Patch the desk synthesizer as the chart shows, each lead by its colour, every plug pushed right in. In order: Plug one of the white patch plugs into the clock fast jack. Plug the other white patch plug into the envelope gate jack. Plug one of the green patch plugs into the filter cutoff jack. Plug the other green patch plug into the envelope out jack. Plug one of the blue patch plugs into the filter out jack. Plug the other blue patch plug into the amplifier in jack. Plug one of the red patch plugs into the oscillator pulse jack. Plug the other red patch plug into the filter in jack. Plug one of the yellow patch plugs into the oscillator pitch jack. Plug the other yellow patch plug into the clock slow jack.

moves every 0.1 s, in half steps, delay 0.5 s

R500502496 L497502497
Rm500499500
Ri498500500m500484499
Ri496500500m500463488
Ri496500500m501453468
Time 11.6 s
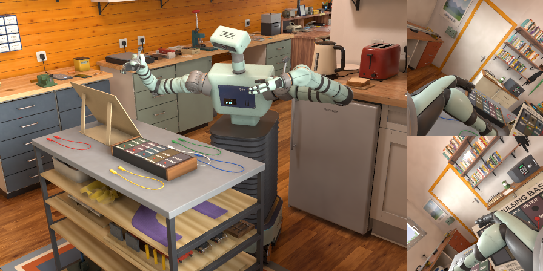C521 R411610761553502415415505448081t513490603i518589604m503590605e424659860 L544615679409518538537487592080t513510603i518411604m503411605e647640715

Ri497500500m502465463
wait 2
Rm500498494
Rm500500495
Rm500500497e502522494
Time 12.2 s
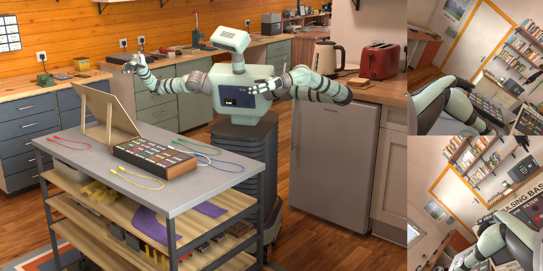C521 R411610761553502415415505448069t513490603i514589604m504552593e424659860 L544614679409517538536487592080t513510603i518411604m503411605e647640715

Re494546472
Re489560452
Re488558448
Re489552442
Re488548437
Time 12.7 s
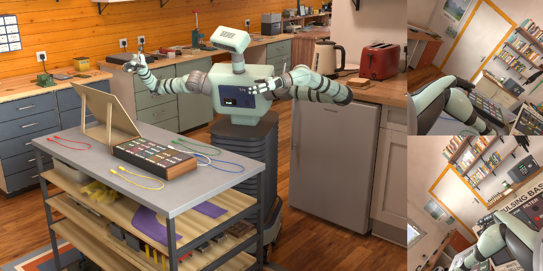C521 R411610761553502415415505448061t513489603i513589604m505536564e424659860 L544614679409517538536487592080t513510603i518411604m503411605e647640715

Re490540434
R502506494503500499500t500504501i500496501e494530446
R510514487507496492500t500508501i500491500e498510478
R516524476512492485500t500511496i500488494 L500502496
R522532466518486481500t500513490i500486487
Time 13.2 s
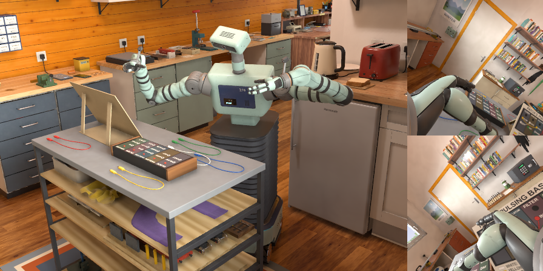C521 R411610761553502415415505448061t513489603i513589604m505536563e420672846 L544615679409517538536487592080t513510603i518411604m503411605e647640715

R526536461523482481500t500512487i500489488
R526536461524480482500t500510490i500490493
R524536462526476482500t501511495i501490498
R523534464527472487500t501510498i501490500
R522532466526472493500t501506499i501494500
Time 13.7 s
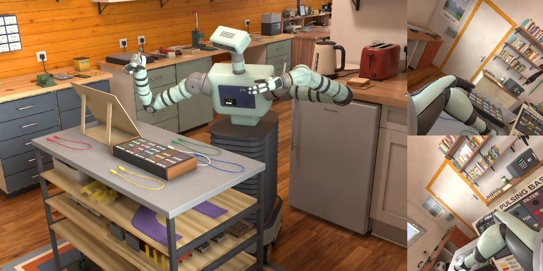C521 R413612759555502417417512445048t513497604i513579604m505536563e417678834 L544614679409517538536487592080t513510603i518411604m503411605e647640715

R522530466527472498500t500502499i501496499e484462492
R520530465525470501500
R520528467524470505500t500501500i500499500
R519528469525472508500t500503500
R519526469523472511500t501504500
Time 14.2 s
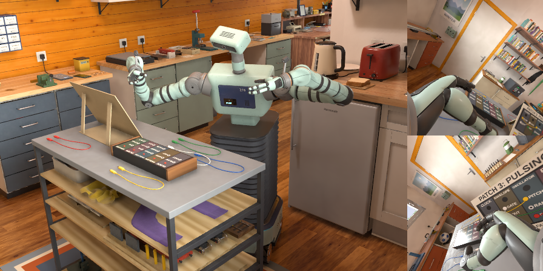C521 R421622750572510432434538435021t514515591i514561592m505536563e414669836 L544614679409517538536487592080t513510603i518411604m503411605e647640715

R520526467522470515500t500502499i500497499m500500499
R520526467521472517500t500501500i500499500
R520526467519474518500t500501500i500498499
R521524463517474522500i500501500e498434467
R519524462516474526500m500500501e500440461
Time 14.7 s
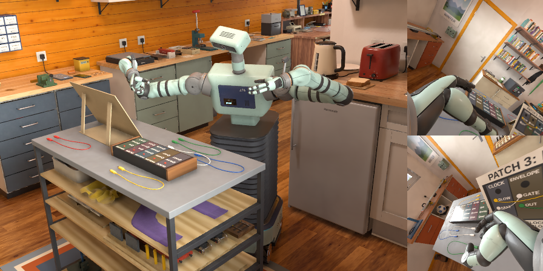C521 R427630742587525458452554431015t514519591i514557592m505536563e409655831 L544614679409517538536487592080t513510603i518411604m503411605e647640715

R518524466516476526500
R518524471515478527500
R518524471512478529500
R519524469512480530500
R521522469511480532500
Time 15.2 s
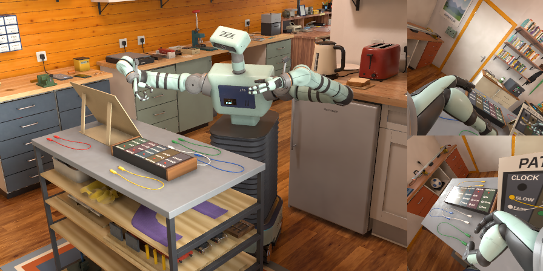C521 R433637736589545489461560430012t514522590i514555591m505536562e407635822 L544614679409518538536487592080t513510603i518411604m503411605e648640715

R521522469510482534500
R521524469508482535500
R520524471506482535500
R520526471506484535500
R520526471506486535500
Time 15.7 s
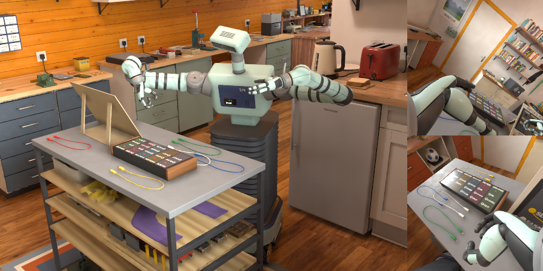C521 R437644729573566516461560430012t514522590i514556591m505536563e406634804 L544614679409518538536487592080t513510603i518411604m503411605e647640715

R520526471505488536500
R520526471504488538500
R523528470502488538500
R523530470500488537500
R520532471500490537500e520480465
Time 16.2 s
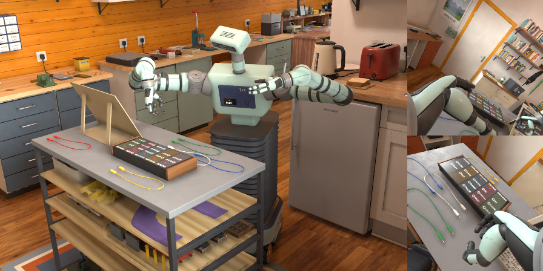C521 R442651722544584532454552428012t514522590i514556591m505536563e409634787 L544614679409517538536487592080t513510603i518411604m503411605e648640715

R520532471500492539500e526476461
R521534469500492539500e528474462
R521538469498492538500e530474462
R521544474498492538500e535474460
R518550475498492538500e537476461
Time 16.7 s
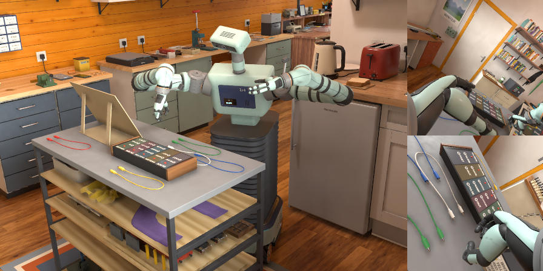C521 R447658715509592539447537424012t514522590i514556591m505536563e414632773 L544614679409517538536487592080t513510603i518411604m503411605e648640715

R514556480498494538500e541478461
R508558486497496535500e543480463
R504554491496496526500e534482473
R500548496498498516500e522488483
R499536497e509494493
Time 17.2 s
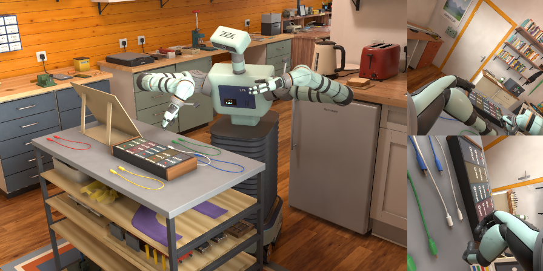C521 R452668708472588539443517420012t514522590i514556591m505536563e423627760 L544615679409517538536487592080t513510603i518411604m503411605e648640715

R499524497
hold
R498506499
hold
R497504497
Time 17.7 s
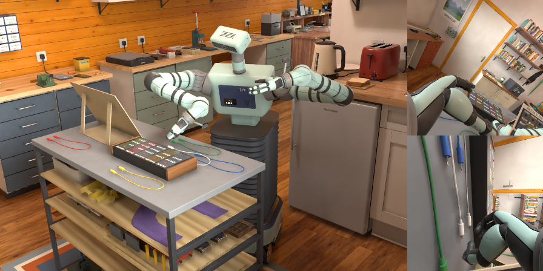C521 R453681705447577536443499418012t514522590i514556591m505536563e433626750 L544615679409517538536487592080t513510603i518411604m503411605e648640715

hold
hold
hold
hold
R497504497
R495506496
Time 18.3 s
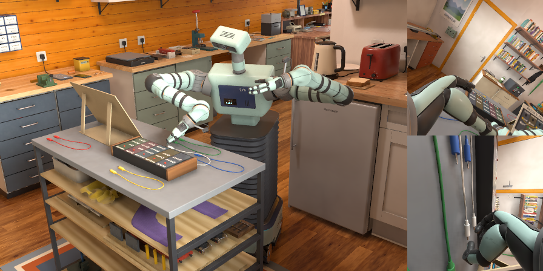C521 R454684705447577536443499418012t514522590i514556591m505536563e434627750 L544614679409517538536487592080t513510603i518411604m503411605e648640715

R495506496
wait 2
R491514484499496502500
R487524473499494502500
R489526478
R496522490
R497514497
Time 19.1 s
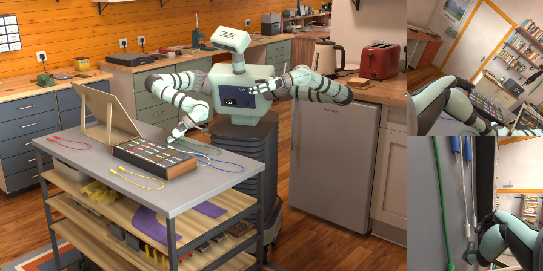C521 R453685704447577536443499418012t514522590i514556591m505536563e433628750 L544614679409517538536487592080t513510603i518411604m503411605e648640715

hold
R497506497
hold
hold
hold
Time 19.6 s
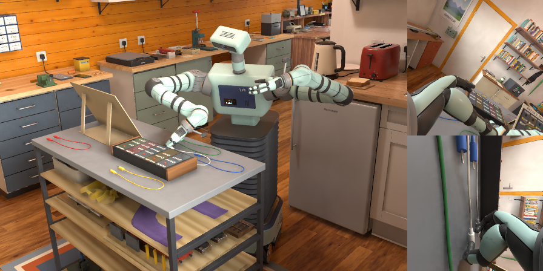C521 R452689701445576534445498416012t514522590i514556591m505536563e433633749 L544614679409517538536487592080t513510603i518411604m503411605e648640715

hold
hold
Rt501505500i501495500
hold
Ri500495500
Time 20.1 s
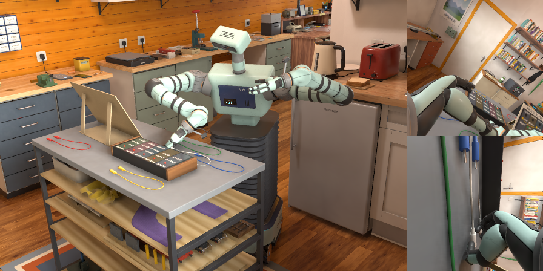C521 R452689701445576534446498416012t514522590i514556591m505536563e433633749 L544614679409517538536487592080t513510603i518411604m503411605e648640715

Ri500495500
Ri500495500
Rt500502500i501495500
Rt500501499i500498498m500500499
Rt501507496i502493495m500500498
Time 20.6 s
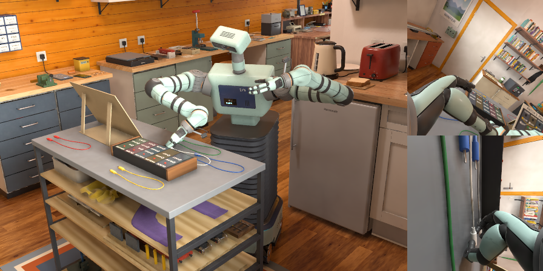C521 R452689701445576534446498416006t514526590i515552591m505536563e433633749 L544614679409517538536487592080t513510603i518411604m503411605e648640715

Rt502512493i503489492m500500497
Rt501508496i501492496m500500497
Rt501504498i501496499m500500497
Rm500500497
Ri501496498
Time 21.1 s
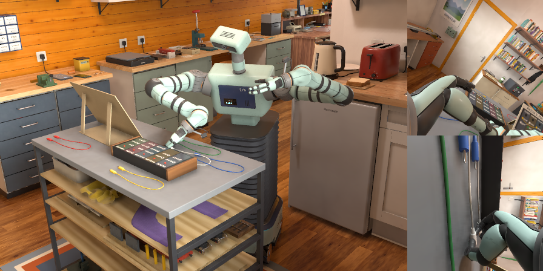C521 R452689701445576534445498416003t514527590i515548591m505536562e433633749 L544614679409517538536487592080t513510603i518411604m503411605e648640715

Rt501507498i501494498m500500497
hold
hold
Rt501507497m500500498
hold
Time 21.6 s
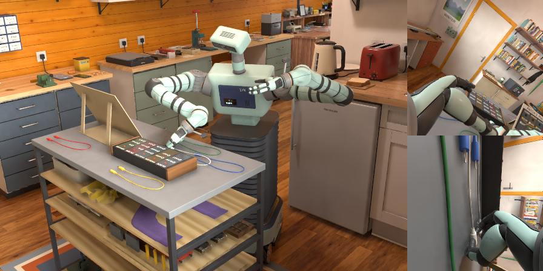C521 R452689701445576534446498416003t515527590i516548591m505536558e433633749 L544614679409517538536487592080t513510603i518411604m503411605e648640715

hold
R497496497t501509495i501491495m500501499
R497484497t502511495i502490495
R497462497499500497500t501507497i501494497m500501499
R497444497496502494500
R497428492489504485500e480452529
R499418487482506474500t502509496i501492496e473458536
R501424477480506468500t502510495i502491495
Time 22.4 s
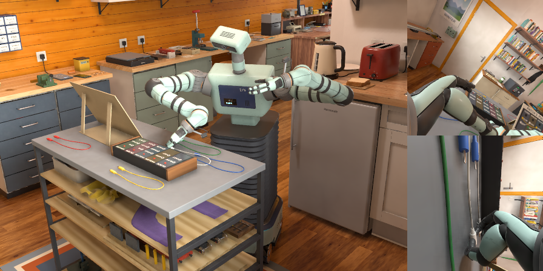C521 R452689701445576534445498416002t515527590i515548591m505537553e433633749 L544615679409517538536487592080t513510603i518411604m503411605e648640715

R502434467480506468500t501509495i501492496
R504444457479506470500t501507496i501494497
R506452453478506470500t501508496
R507460451477506471500t501510495i502492496
R507466451477506471500t501511494i501490494
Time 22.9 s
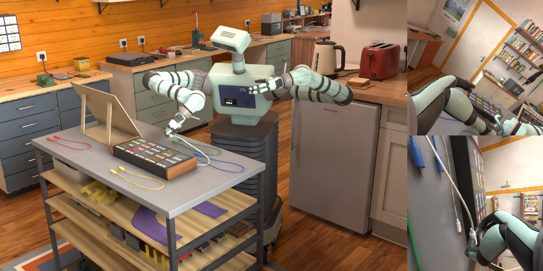C521 R452672699455585528443498418003t515527591i515548592m505538553e430624754 L544614679409517538537487592080t513510603i518411604m503411605e648640715

R507470449477506471500t501513493i501489493
R506476447477506471500t502514492i502488492
R507480445475508471500t502515491i502486491
R509484444474508473500
R509490444474506473500
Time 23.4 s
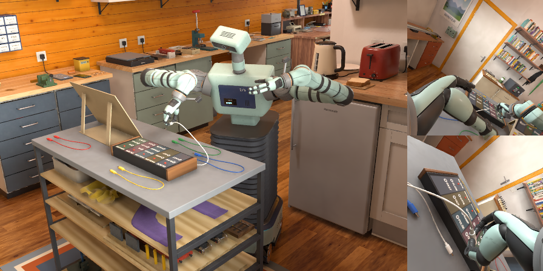C521 R455656688483598512438499422003t515528590i517547592m505538553e428622756 L544614679409517538536487592080t513510603i518411604m503411605e648640715

R510496442472506472500
R511502440472506472500
R512508438474506473500
R510518437472508474500
R512526438472508474500
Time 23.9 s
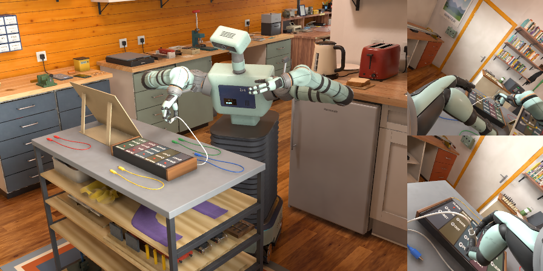C521 R458649673510599490432499426003t515528590i516547592m505538553e430625754 L544614679409517538536487592080t513510603i518411604m503411605e648640715

R512538442472508474500
R512552449472508474500
R512570459471506476500
R509584471471506476500
R507582481476506480500
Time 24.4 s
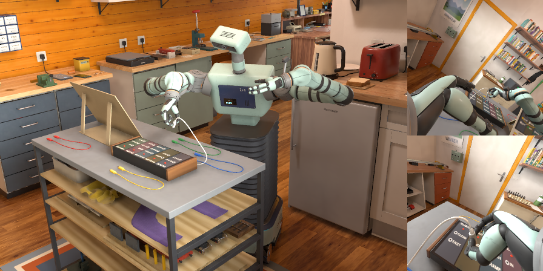C521 R463648657533588466428500431002t515528590i516547592m505538553e432633750 L544614679409517538536487592080t513510603i518411604m503411605e648640715

R505570487484504487500
R505552493492502493500t502513493i502488493
R502534494t501509495i501492495
R500518496498500499500t501507497i501494497
Rt500508496
